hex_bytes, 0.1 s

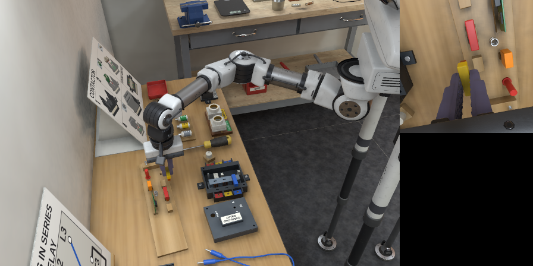R -151 846 773, 0 100 0, -97 0 -26, 11. Base. Camera 926, -4 67 74, 100 6 0

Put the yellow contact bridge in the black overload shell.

8716DB7CD8117F7827FFF800800800
